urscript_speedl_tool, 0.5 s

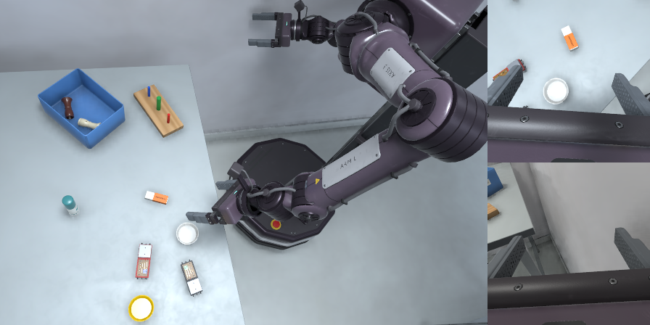R 234 883 918, -95 30 11, 13 4 99, 110. L 101 845 301, -60 76 23, 59 23 77, 110. Camera 1001, 20 88 43, 98 -22 0

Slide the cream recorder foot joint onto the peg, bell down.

speedl(in_tool([0.000, -0.001, -0.002, 0.00, 0.00, 0.00]), a=5) # right
rq_move(0) # right
speedl(in_tool([0.074, 0.001, 0.067, -0.02, -0.17, -0.12]), a=5) # left
rq_move(86) # left
